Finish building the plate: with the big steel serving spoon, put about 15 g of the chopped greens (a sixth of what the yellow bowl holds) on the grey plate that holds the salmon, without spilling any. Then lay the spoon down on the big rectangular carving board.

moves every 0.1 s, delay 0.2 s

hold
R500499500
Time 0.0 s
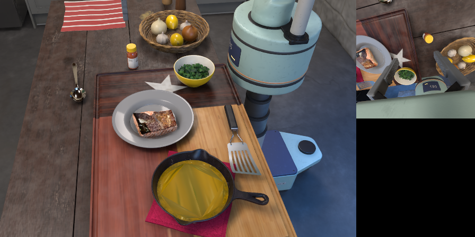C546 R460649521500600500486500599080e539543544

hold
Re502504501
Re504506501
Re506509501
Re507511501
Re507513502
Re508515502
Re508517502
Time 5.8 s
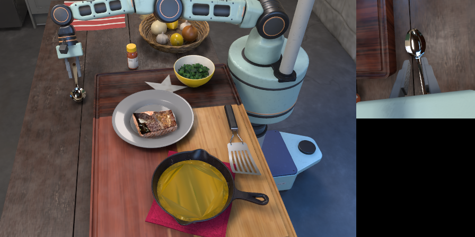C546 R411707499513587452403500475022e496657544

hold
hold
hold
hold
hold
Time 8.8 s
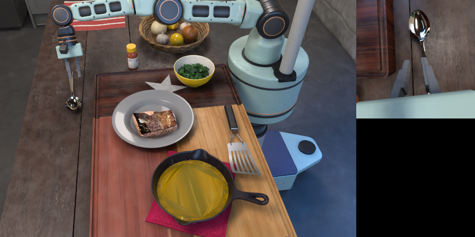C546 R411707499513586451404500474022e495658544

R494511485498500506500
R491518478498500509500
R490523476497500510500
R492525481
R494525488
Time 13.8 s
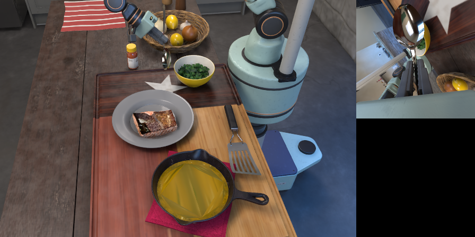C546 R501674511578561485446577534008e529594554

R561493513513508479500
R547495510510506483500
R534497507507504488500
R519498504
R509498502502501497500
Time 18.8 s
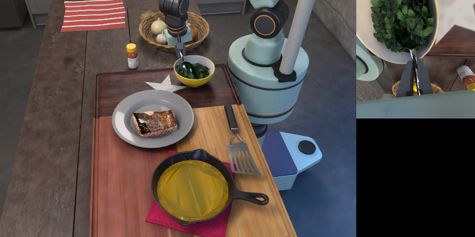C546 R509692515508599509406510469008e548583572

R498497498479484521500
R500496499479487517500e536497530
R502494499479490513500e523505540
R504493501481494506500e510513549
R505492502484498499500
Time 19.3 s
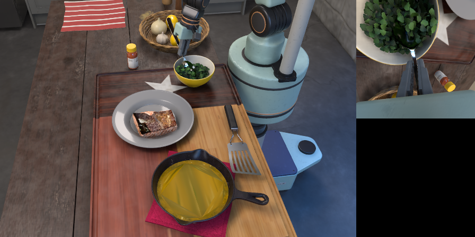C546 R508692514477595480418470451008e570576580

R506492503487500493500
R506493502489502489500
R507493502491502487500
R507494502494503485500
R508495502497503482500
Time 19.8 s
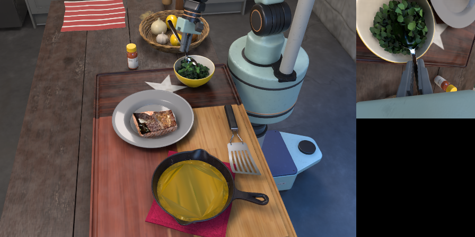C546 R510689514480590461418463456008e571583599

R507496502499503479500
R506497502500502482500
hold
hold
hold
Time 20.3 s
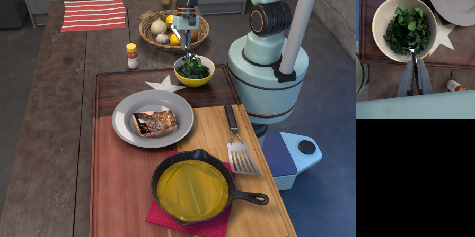C546 R512687515501590457410482461008e562592610

hold
hold
hold
R499500497500502500500
R497500494500505500500
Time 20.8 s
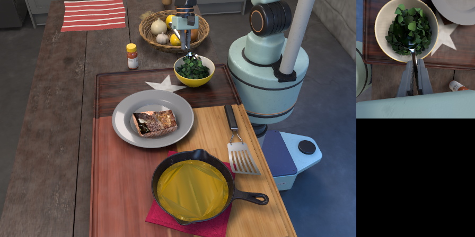C546 R513687515503590457409484461008e561593611

R495499489500509499500
R493499484500513499500
R490499478500518500500
R487499472500522500500
R486498468500526500500
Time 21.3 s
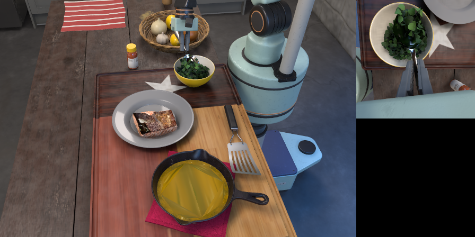C546 R511687512499590457406485470008e561590606

R484498466500528500500
R484499466500529500500
R484499465500529500500
R485499466500529500500
R485497467500528500500e510487440
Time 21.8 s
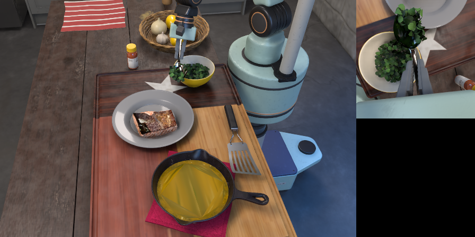C546 R504687499484591461401485506008e563579585

R486497469500528500500e505493449
R486497469500527500500e499497458
R486497470500527500500e496500461
R487498470500526500500e495502463
R488498473500524500500
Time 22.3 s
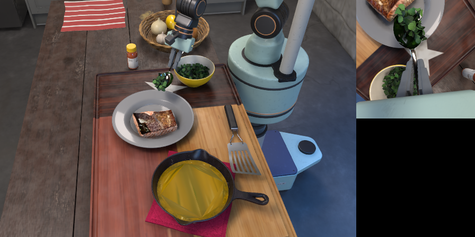C546 R498687487472591469409486540008e565574561

R490498476500521500500
R492501480500517500500
R494507486500513500500
R496511492506508501500
R496510498518502502500
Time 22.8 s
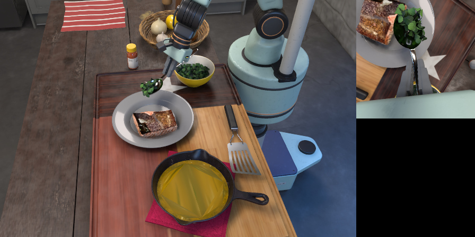C546 R493687476464591480428486568008e562575549

R496507502530496504500
R494502504539492507500
R493498505543487511500
R492493505545482516500
R491490504547478519500
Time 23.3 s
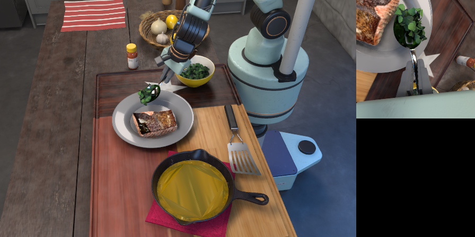C546 R491690476460591509428463559008e554579539

R490487502547474522500
R489485499547470524500e496519457
R490483496545467525500
R491482493543465525500
R493483490539466524500
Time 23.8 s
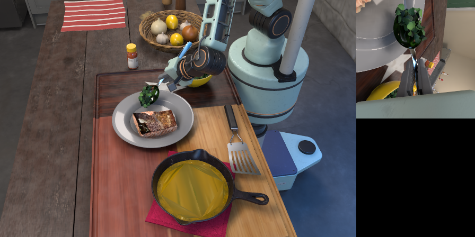C546 R487687477431559541434425497008e550587521

R496485489535467521500
R498486489530471518500
R499487490525475515500
R500489491519480512500
R500490494512487507500
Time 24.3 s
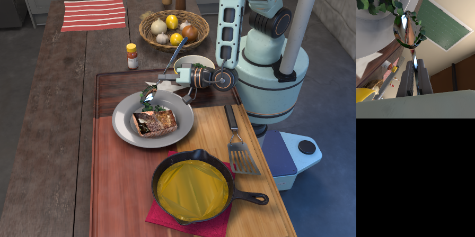C546 R484681474405520526468427439008e551591510

R500490498503497501500
R500489501494506496500
R499488503487514491500
R499489504482520488500
R499491504478525485500
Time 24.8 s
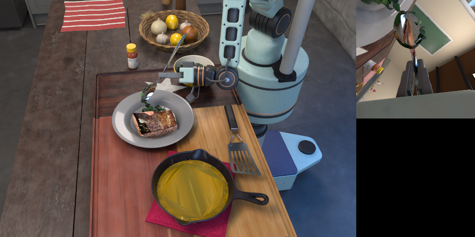C546 R484676472402510515482434427008e553590510

R500493504474528482500
R501496503471530480500
R503498502470530479500
R504500500470530479500
R504502498470528479500e489497519
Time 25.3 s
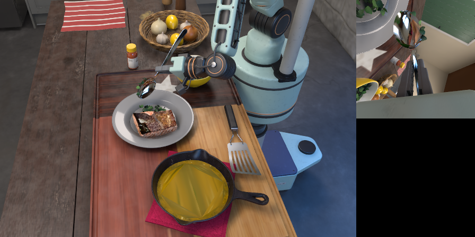C546 R484674474417540540446424464008e555586516

R505504498470527480500
R504504498474522483500
R503503498483515489500
hold
hold
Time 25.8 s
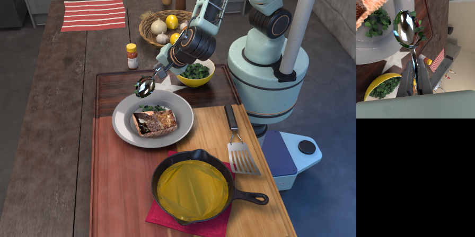C546 R485675473448575541424437518008e551585523

hold
hold
hold
hold
hold
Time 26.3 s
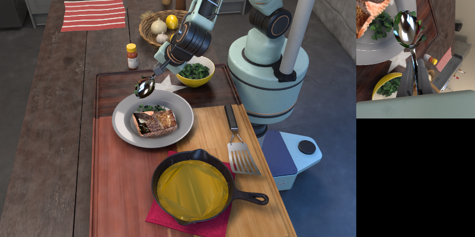C546 R486675473452578540423441524008e550585524

hold
Re497501503
Re490503507
Re483506511
Re478508513
Re476509514
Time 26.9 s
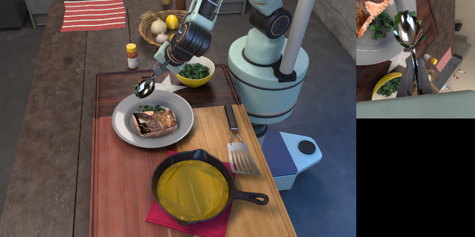C546 R486675473452578540423440524008e550585525

Re475511514
Re474513514
Re473515515
Re472516515
R502500504499499499500e478512518
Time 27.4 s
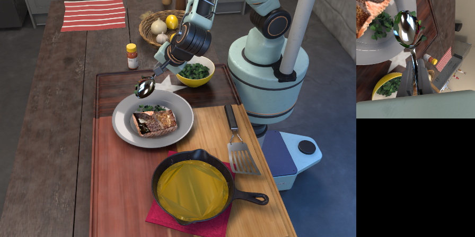C546 R486675473452578540423440524008e540589531

R505500508496497499500e490501523
R510500518492493497500
R517501529487488495500e533467551
R521502534484485494500e553458554
R521502533485486494500e563459546
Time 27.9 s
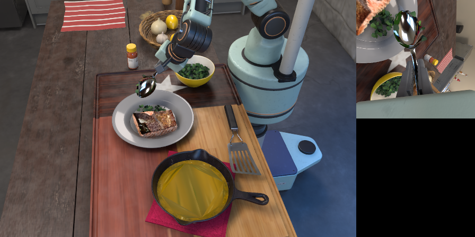C546 R487675475452580536422442523008e534592539

R520502529487488494500e565465533
R517502525488490494500e564471524
R516501525488490494500
R515502523489491494500
R514503521491492493500
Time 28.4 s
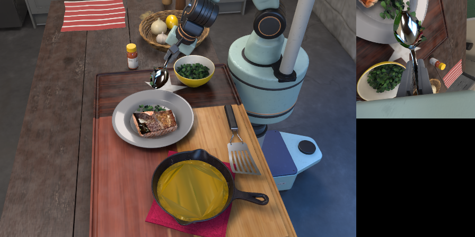C546 R495676487454588510414453519008e557577556

R513504519492492492500
R513503519492492492500
R513503519492492492500
R515502521491492491500
R519504525489491487500e482521572
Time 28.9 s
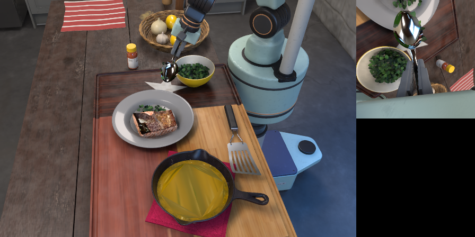C546 R500678495461592495408462514008e572572564

R525505532487489482500e478531586
R530507534485488476500e471545594
R534507533484488470500e463558594
R536508529484490465500e457568586
R537508523484494459500
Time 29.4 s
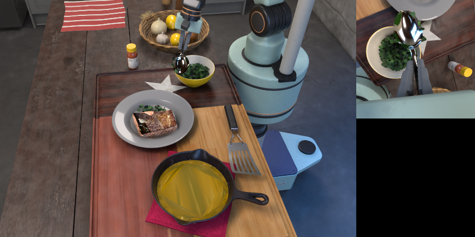C546 R509680506483595474402483505008e566581592

R539507518485498453500
R539505513487500449500
R538503510488501447500
R536501509488501446500
R533500509488501448500
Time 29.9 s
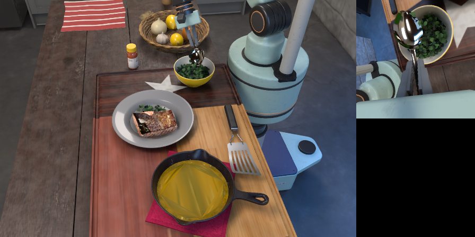C546 R524683515535581453407537496008e550608621

R528500509489501454500
R522501508491501462500e483563517
R515503505494501473500
R509504503496500483500
hold
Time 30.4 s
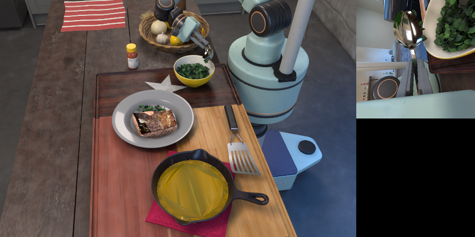C546 R536683518572538442446583487008e538637631

hold
R501500500500500499500
hold
hold
hold
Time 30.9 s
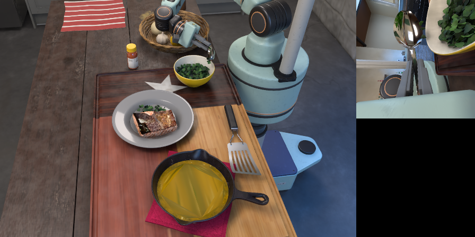C546 R539684519578520440463591482008e536645633

R503504500
R506508500
R511511500
R514511500
R514508500
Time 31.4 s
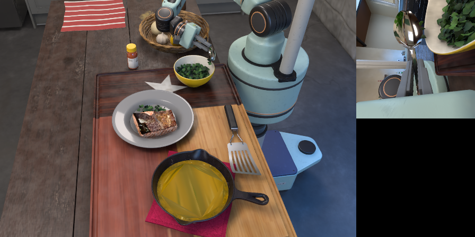C546 R540686519578519440464591483008e536645633

R513505500
R512502500
R511501500
R511500500
R511499500
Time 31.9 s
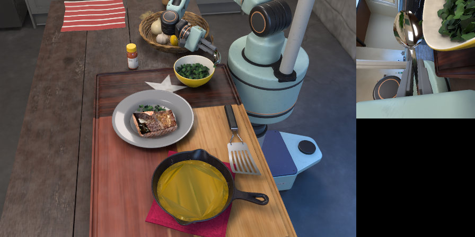C546 R545689518578520440463591483008e537646635

R509495500
R506491500502500499500
R501484499509501495500
R496479497518501491500
R492475496528502487500
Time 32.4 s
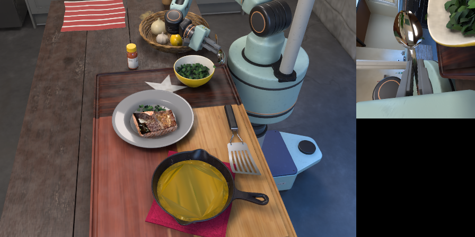C546 R549687518578520440464592484008e539645635

R489474495535502484500
R488473495539503482500e499436458
R488474495539503481500
R489481496533503484500
R492490497526502487500
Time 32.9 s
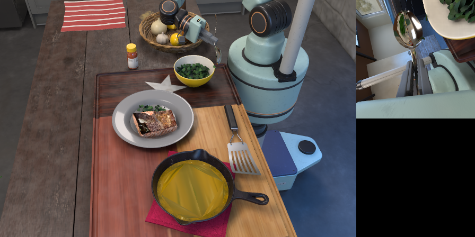C546 R545679517580526446481596519008e539623624

R498498498516501492500
R504503499
R509504500
R511503500
R511501500
